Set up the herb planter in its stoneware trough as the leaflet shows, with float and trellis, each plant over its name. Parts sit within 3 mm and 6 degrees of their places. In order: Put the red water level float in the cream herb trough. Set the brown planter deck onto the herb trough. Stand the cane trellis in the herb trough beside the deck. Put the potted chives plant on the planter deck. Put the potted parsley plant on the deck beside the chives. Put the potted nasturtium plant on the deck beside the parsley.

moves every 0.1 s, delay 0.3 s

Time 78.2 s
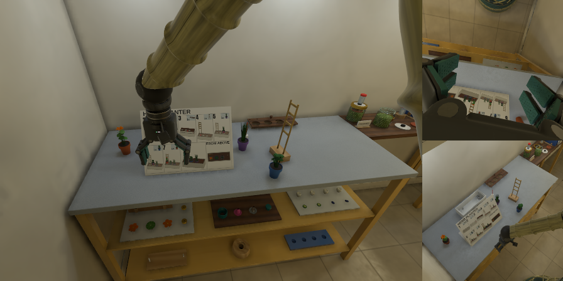C534 R470597371500600500400500498112e540468303 E499534

hold
B503500501
B512500503
B523500505
B534500508
B544500511
B552501513
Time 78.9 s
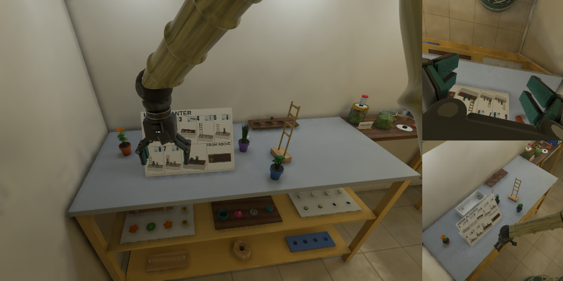C534 R470597371500600500400500498112e540468303 E499534

B558501515
B562501514
B563501514
B562501514
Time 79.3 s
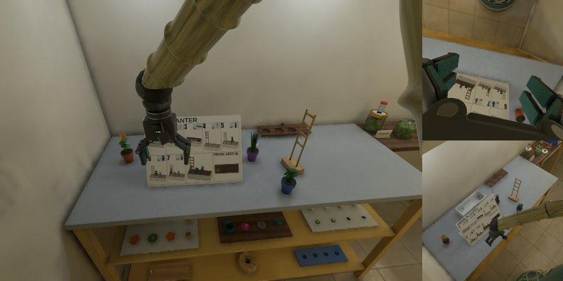C534 R470597371500600500400500498112e541468300 E499534

B559501513
B553501512
B545500510
B536500507
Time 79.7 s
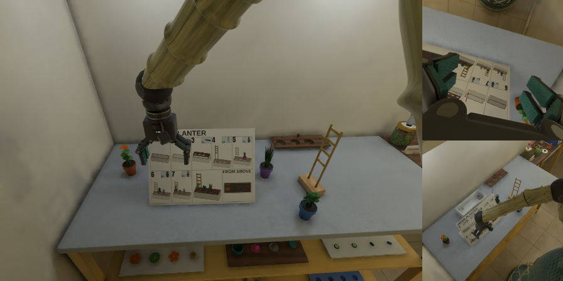C534 R470597371500600500400500498112e540468299 E499534

B525500507
B513500504
hold
hold
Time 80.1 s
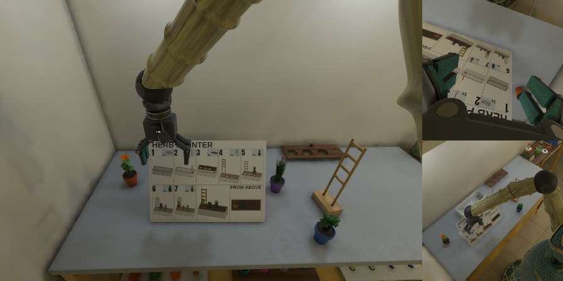C535 R470597371500600499400500498112e540468302 E499534

hold
hold
hold
hold
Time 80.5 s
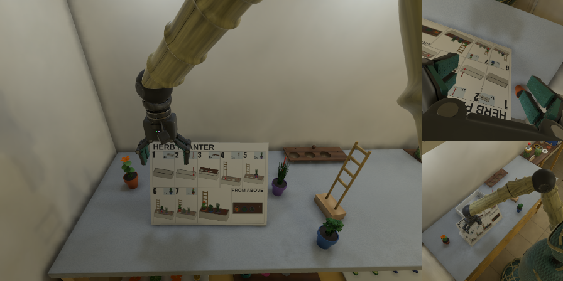C534 R470597371500600500400500498112e540468303 E499534

R501499500
R507498503
R514497508
R524494513500499500500
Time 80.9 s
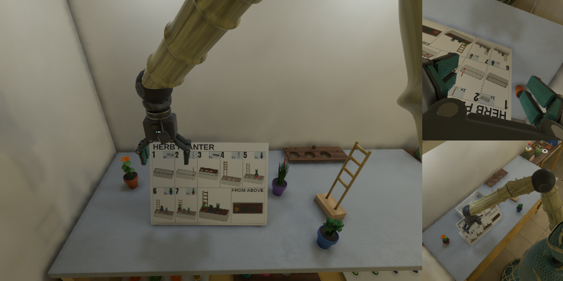C534 R470597371500600500400500498112e540468303 E499534

R533492517
R540490522500498500500
R543489526500497500500
R544489528500497500500e536504508
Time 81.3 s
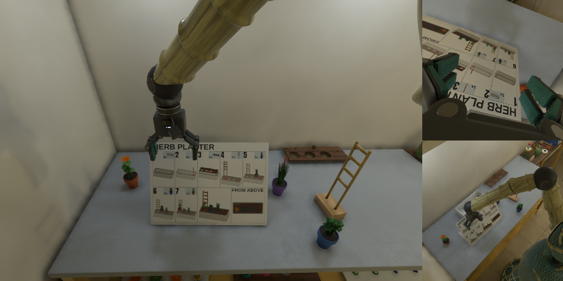C534 R478595375500600500400500497112e545467304 E499534

R544490528500496499460e535506509
R544492528500496499460
R544495529500496500460
R544497529501495500460
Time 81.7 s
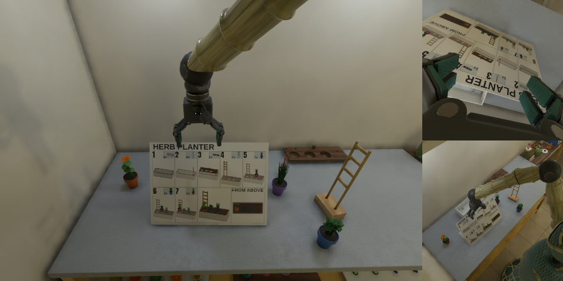C534 R494591385499600500400499494112e559468306 E499534

R545500529501494499460
R545503528500494499474e529514512
R544506527500494499500e530516513
R545511526500494499500
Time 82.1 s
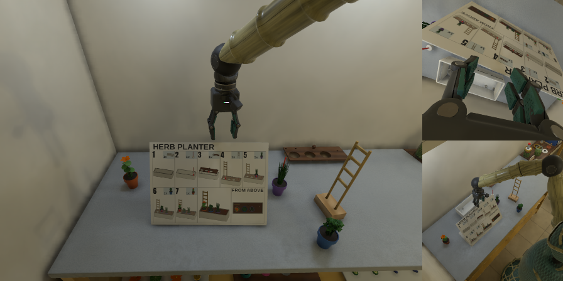C534 R517588399499600500401499485057e574472310 E499534

R545514524501493500500
R544517521501493500500
R545520519501493500500
R544523518501492499500e527521511
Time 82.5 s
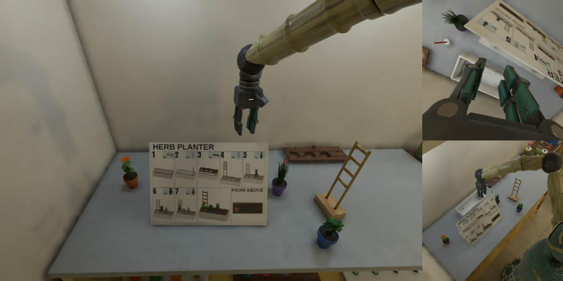C534 R537592411500600499403499476035e587479316 E499534

R543525517500492499500
R543528515500492500500
R542529514501492500500
R540530513501492499500
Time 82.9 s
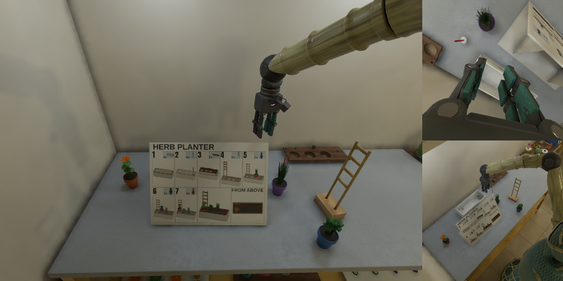C534 R556601420500600500406500465035e599487320 E499534

R538531512500492499500
R532531511500493500500e520525509
R524529508501495500500e516522508
R514524504
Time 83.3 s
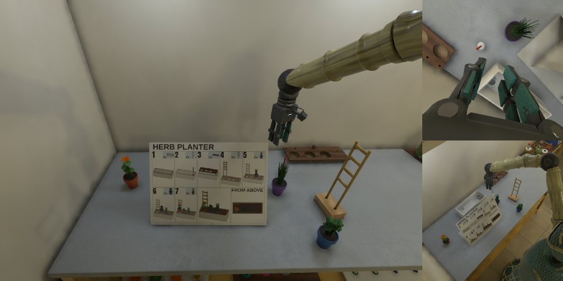C534 R575614426500600500412500453035e609498325 E499534

R505516501500499499500
R500507500
hold
R500500499501500500500
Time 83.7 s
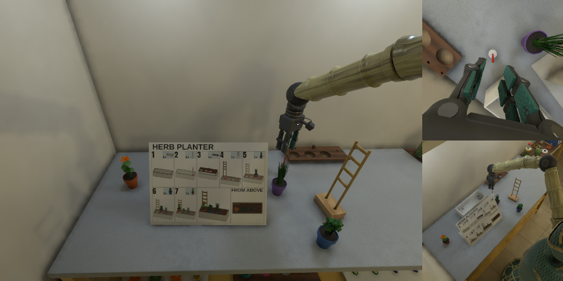C534 R584625429499600500415499448035e615507329 E499534

hold
hold
hold
hold
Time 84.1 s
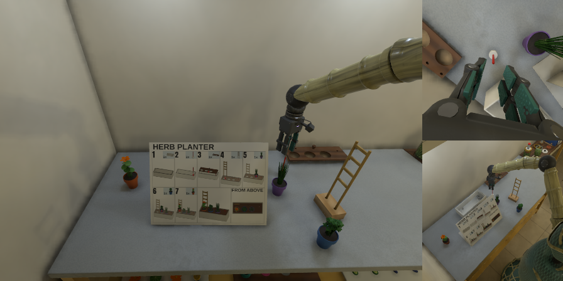C534 R585627429500600500415500447035e615508330 E499534

R499499500
R499499501
hold
hold
hold
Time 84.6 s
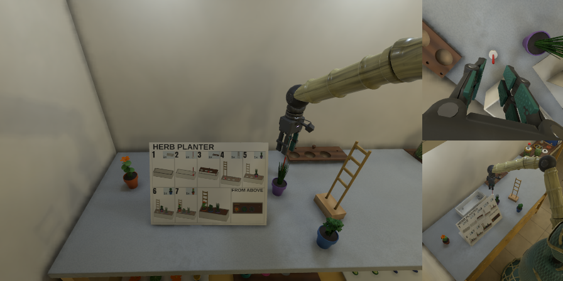C534 R584627429500600501415500447035e615508330 E499534

R499507500
R499516501
R499524502
R500527502
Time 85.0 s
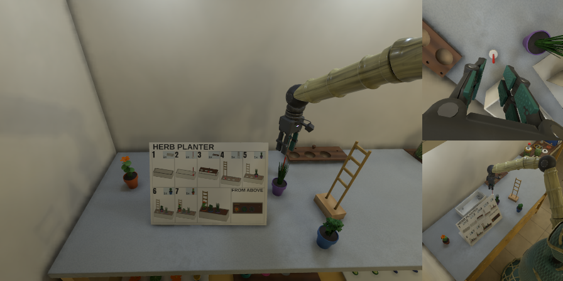C534 R584628429500600501415500447035e615508330 E499534

R500523501
R499516500
R499507500
Re505504500
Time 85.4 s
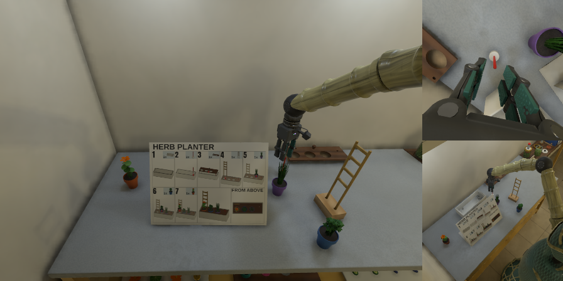C534 R584637430500600500415500447035e614513333 E499534

hold
R500500499500500501472
hold
hold
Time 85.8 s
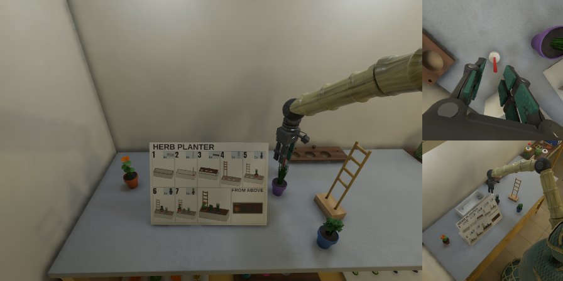C534 R584641430500600500415500447035e615515335 E499534

hold
hold
hold
R500499500
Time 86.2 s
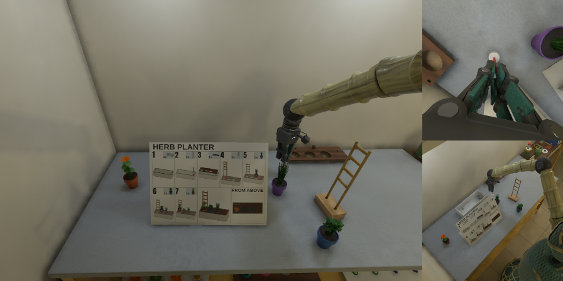C534 R584641430499600500415499447006e615516335 E499534

R499494500
R499488500
R499483499
R500480499
R500483500
R500487500
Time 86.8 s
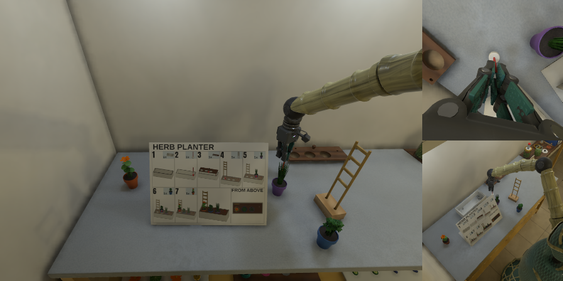C534 R584640430499600500415499447006e615514334 E499534

hold
R499498500
hold
hold
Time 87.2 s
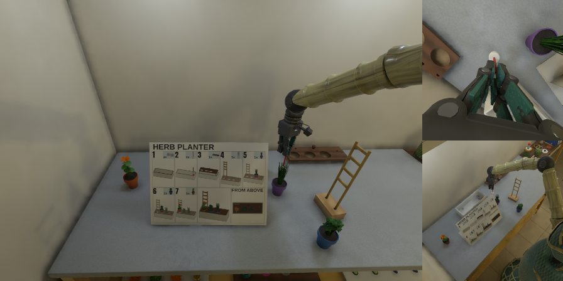C534 R584632430499600501415500447006e616511332 E499534

R499492500
R496484501
R489475504
R481470508
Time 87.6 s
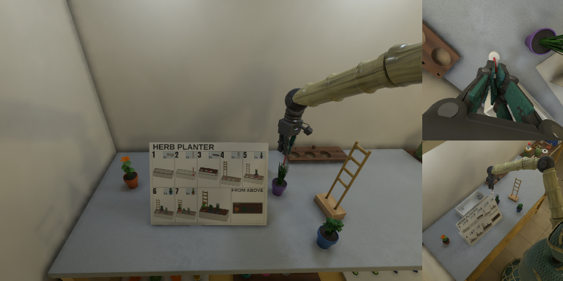C534 R584631430499600500415499447006e615511331 E499534

R473468514
R466469518e477496509
R462475521499500499500e472501514
R460483524
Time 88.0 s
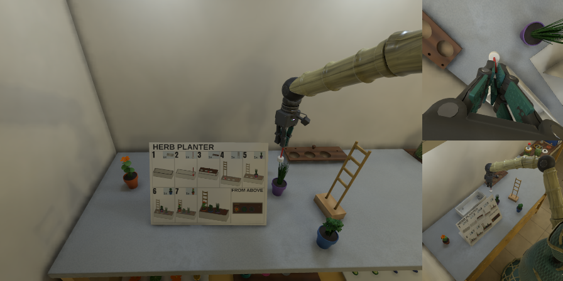C534 R580622432499600501415499447006e612507330 E499534

R461492525
R465500523
R474507517
R483512511
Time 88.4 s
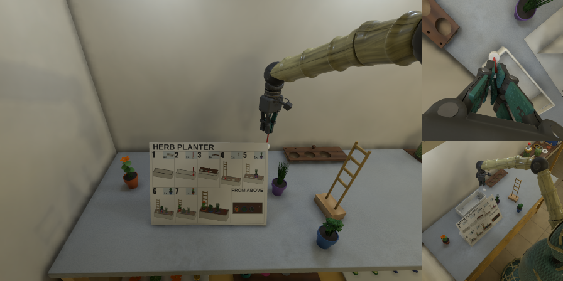C534 R562610443500600499415500447006e600506336 E499534

R492518506
R497523502
R500526500
R500527499e504513506
